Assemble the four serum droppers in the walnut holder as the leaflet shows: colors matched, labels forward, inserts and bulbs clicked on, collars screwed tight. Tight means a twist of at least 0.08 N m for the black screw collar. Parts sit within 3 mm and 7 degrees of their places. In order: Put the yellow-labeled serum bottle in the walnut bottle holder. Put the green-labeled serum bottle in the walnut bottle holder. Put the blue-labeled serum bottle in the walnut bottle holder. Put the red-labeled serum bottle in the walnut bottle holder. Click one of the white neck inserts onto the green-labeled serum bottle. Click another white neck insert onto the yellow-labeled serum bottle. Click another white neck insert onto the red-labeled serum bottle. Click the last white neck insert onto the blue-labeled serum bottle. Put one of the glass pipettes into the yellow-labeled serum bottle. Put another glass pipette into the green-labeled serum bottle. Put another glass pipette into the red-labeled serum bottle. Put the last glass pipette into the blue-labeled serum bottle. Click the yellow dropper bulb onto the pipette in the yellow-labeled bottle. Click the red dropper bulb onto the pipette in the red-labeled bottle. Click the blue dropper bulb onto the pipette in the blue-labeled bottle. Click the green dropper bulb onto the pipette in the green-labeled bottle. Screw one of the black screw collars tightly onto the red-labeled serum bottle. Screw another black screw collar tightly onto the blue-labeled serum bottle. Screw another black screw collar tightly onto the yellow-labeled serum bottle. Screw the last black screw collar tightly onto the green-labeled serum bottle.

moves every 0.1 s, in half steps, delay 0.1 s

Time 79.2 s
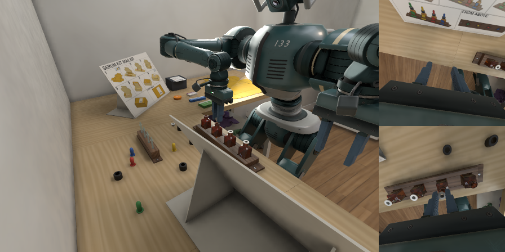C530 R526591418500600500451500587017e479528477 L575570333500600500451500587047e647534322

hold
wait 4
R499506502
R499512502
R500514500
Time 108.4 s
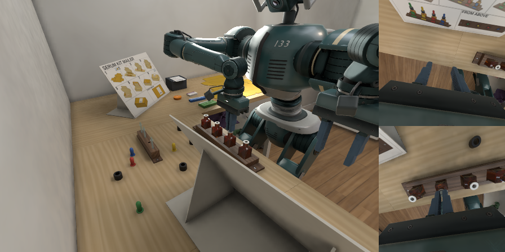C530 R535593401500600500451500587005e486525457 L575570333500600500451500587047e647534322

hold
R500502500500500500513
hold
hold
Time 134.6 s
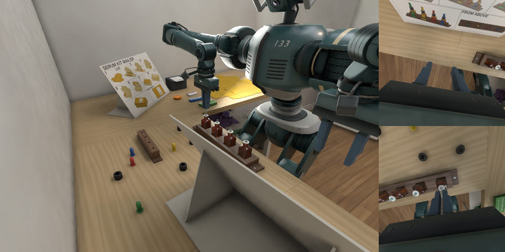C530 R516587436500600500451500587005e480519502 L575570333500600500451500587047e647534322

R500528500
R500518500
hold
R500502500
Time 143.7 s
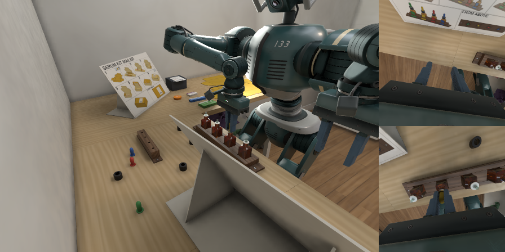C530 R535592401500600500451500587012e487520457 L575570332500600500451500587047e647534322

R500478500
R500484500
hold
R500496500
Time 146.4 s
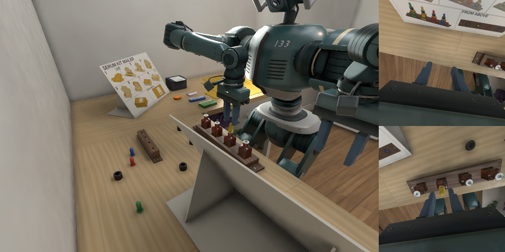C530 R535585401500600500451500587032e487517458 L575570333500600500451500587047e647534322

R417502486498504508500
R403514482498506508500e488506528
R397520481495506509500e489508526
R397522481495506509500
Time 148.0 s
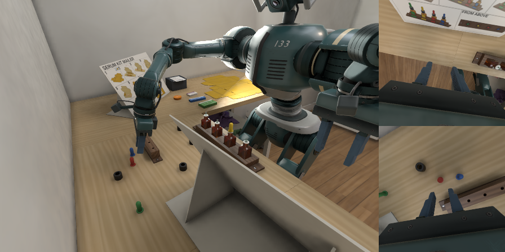C530 R452601386474596492468500595032e483532462 L575570333500600500451500587047e647534322

R476508493498502503500
hold
R501498498
hold
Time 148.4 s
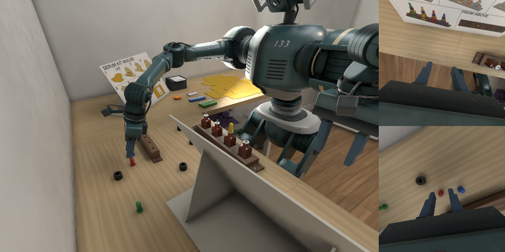C530 R445603384472596491469500595032e484535459 L575570333500600500451500587047e647534322

hold
hold
hold
R503514495
R505528491
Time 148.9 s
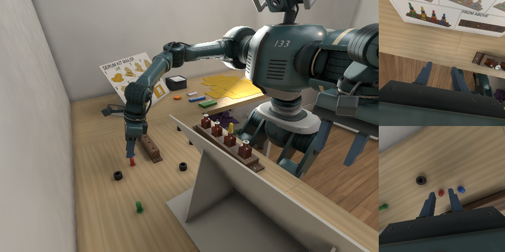C530 R445603384471595491469500595032e484535459 L575570333500600500451500587047e647534322

R504536493
R499536497
R500528500
R500520500
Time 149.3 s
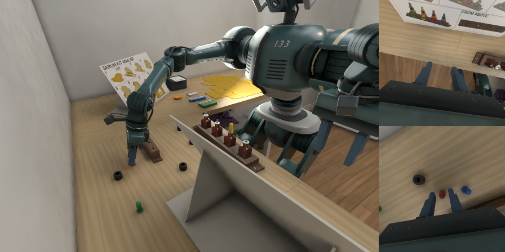C530 R446611383472595491469500595032e485539457 L575570333500600500451500587047e647534322

hold
hold
hold
R501500498500500500468
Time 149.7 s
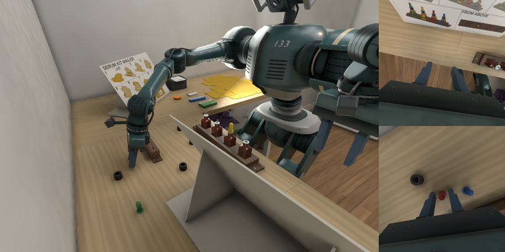C530 R446613383472595491469500595032e485540457 L575570333500600500451500587047e647534322

hold
hold
hold
hold
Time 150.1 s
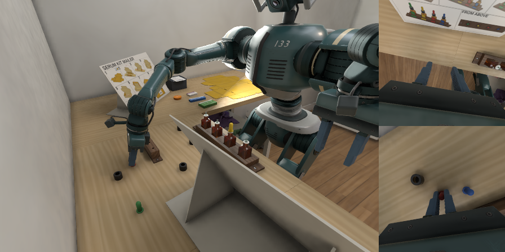C530 R446613383472595491469500595012e485540456 L575570333500600500451500587047e647534322

hold
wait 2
R502480501
R505456503
R520438510500502500500
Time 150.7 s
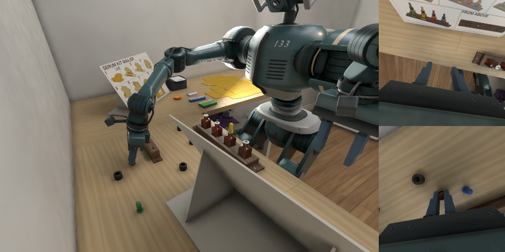C530 R446610383471595491469500595012e485539457 L575570332500600500451500587047e647534322

R539434517500504500500
R559438527500506500500e486444541
R575444535501506498500e489446545
R586454539501506498500e493450542
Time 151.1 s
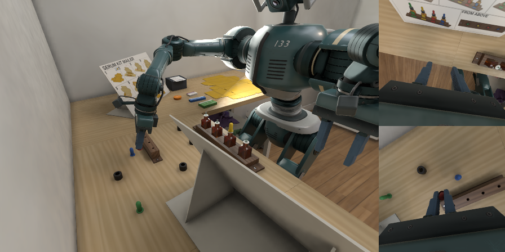C530 R456596387471595491472500596012e482529464 L575570333500600500451500587047e647534322

R591460539501508498500
R592466541501508498500
R592470541501508498500
R594476542501508498500
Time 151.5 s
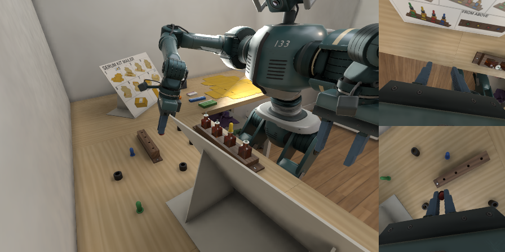C530 R476588396471595493477500597012e481520472 L575570333500600500451500587047e647534322

R594478542500506500500
R596482543500506500500
R596486543501508498500
R596490543501508498500
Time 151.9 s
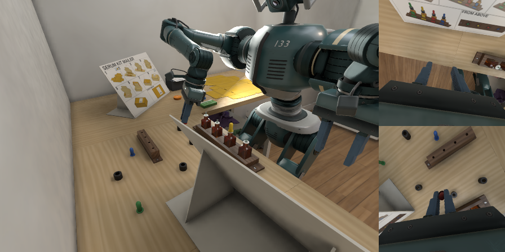C530 R496583406470595494482501598012e482514476 L575570333500600500451500587047e647534322

R599496542501506498500e512478481
R597504541501506498500
R591512539501506498500
R570518531
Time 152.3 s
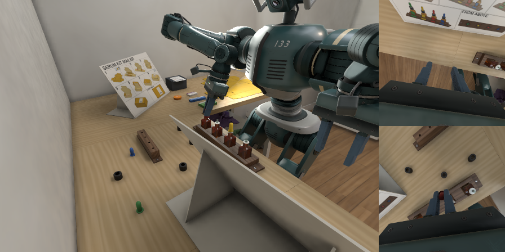C530 R516583415470595496487500599012e484510472 L575570333500600500451500587047e647534322

R547518519500502500500
R524510510
hold
R500500500501500498500
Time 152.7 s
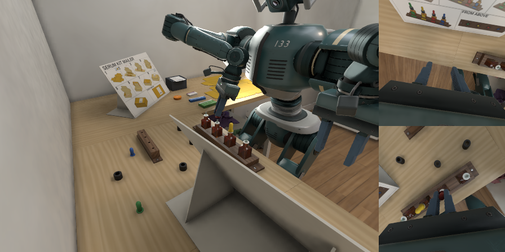C530 R525585419470595496488500599012e486510466 L575570332500600500451500587047e647534322

hold
hold
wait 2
R500506500
R498514499
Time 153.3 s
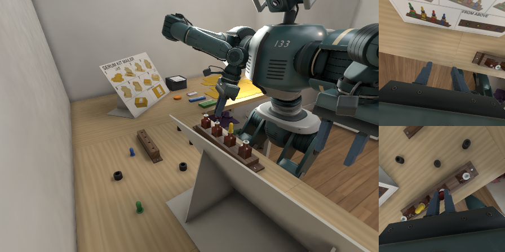C530 R525585419471596497488500599012e485510466 L575570333500600500451500587047e647534322

R498518499
R500518500
R500520500
R500520500
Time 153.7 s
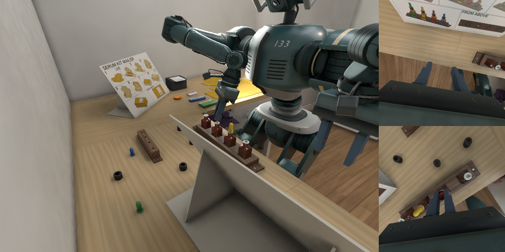C530 R525589419471596497488500599012e485512465 L575570333500600500451500587047e647534322

R500520500
R503520499
R502524501
R502528501
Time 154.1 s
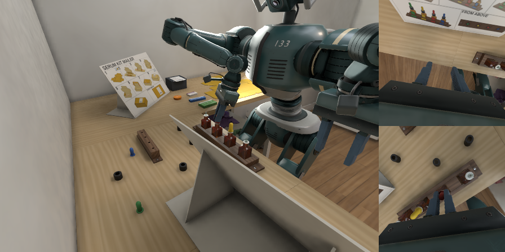C530 R525591419470595496488500599012e485514464 L575570333500600500451500587047e647534322

hold
R500526500
hold
hold
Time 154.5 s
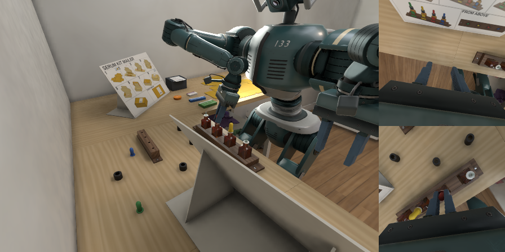C530 R525593419470595496488500599012e485515463 L575570333500600500451500587047e647534322

R500510500
R497502501
R497492501
R498480499
R500474500
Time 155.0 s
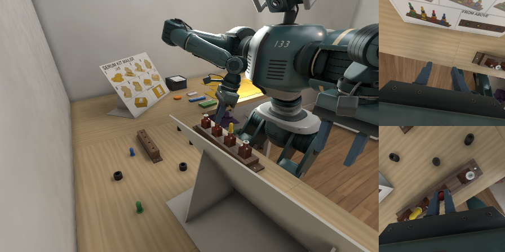C530 R525592419471596497488500599012e485514464 L575570332500600500451500587047e647534322

R500474500
R500478500
R500482500e504482505
hold
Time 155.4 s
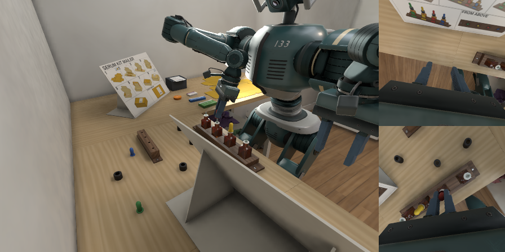C530 R525587419471596497488500599012e485511466 L575570333500600500451500587047e647534321

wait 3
R500500500
hold
hold
R500506500
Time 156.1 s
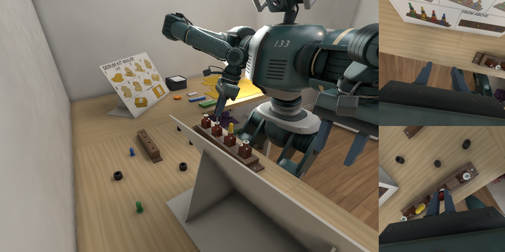C530 R525585419471596497488500599012e486510466 L575570333500600500451500587047e647534322

R500512500
R500518500
R500520500
R500520500
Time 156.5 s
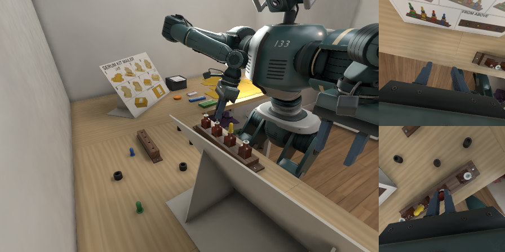C530 R525588419471596497488500599012e485511466 L575570333500600500451500587047e647534322

R500520500
R500516500
R500512500
hold
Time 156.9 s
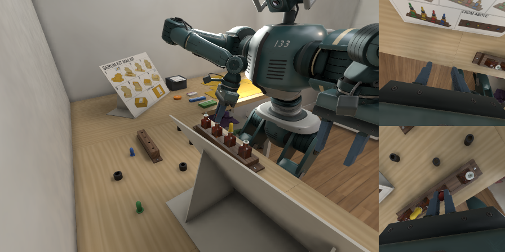C530 R525592419471596497488500599012e485514464 L575570333500600500451500587047e647534322

R500502500500500500515
hold
hold
hold
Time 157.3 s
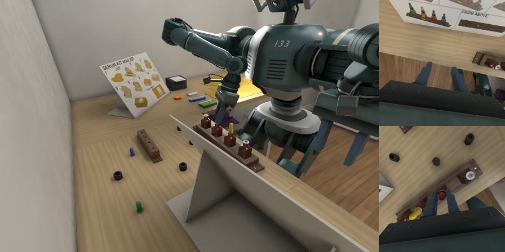C530 R525593419471596497488500599026e485514464 L575570333500600500451500587047e647534322

hold
hold
R500480500500500500505
R500458500
R498452499
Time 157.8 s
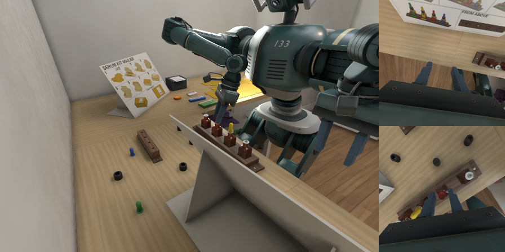C530 R525590419471596497488500599032e485513465 L575570332500600500451500587047e647534322

R491458499
R469470493
R446484488499500497500
R423500483500502496500
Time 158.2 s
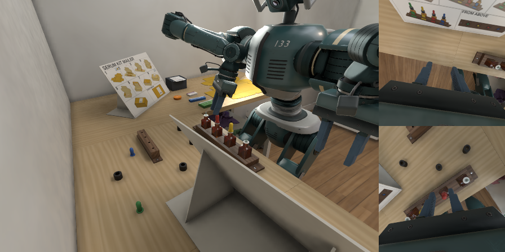C530 R520582418471596497488500599032e485509469 L575570333500600500451500587047e647534322

R409514479500502496500
R403522478500500496500e487522537
R402524480500500496500
R405526479500500496500
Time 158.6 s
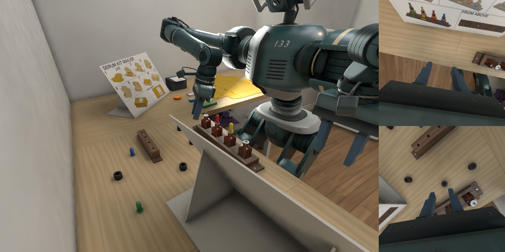C530 R501585413475597497489500599032e481513479 L575570333500600500451500587047e647534322

R405528479500500496500
R405528479500500496500
R405530479500500496500
R406530477500500496500
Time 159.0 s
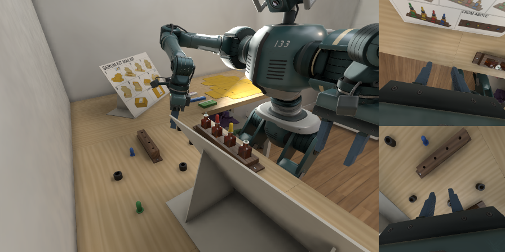C530 R480591408479598498489500599032e479520482 L575570333500600500451500587047e647534322

R406530477500500496500
R406530477
R409530477499500497500
R410530478500500496500
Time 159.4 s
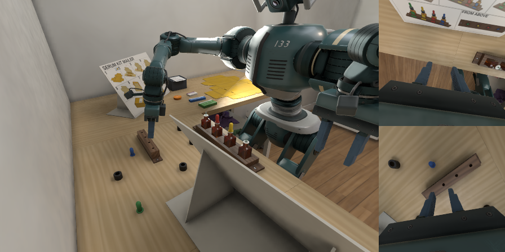C530 R460597403482598499489500599032e479526478 L575570333500600500451500587047e647534322

R417530479500500496500
R433524482
R455516486
R479506492
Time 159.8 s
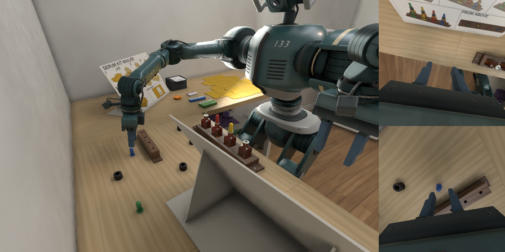C530 R443603399485599499489499599032e480534469 L575570332500600500451500587047e647534322

hold
hold
R498498499500500500500
R498500499
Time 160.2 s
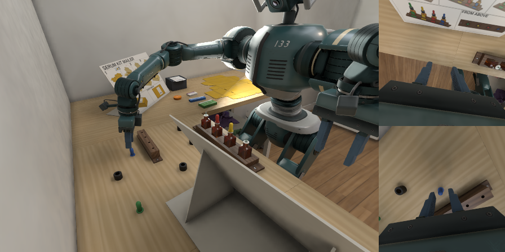C530 R442604399485599499489500599032e481535467 L575570333500600500451500587047e647534322

hold
hold
hold
R504512493
R506526490
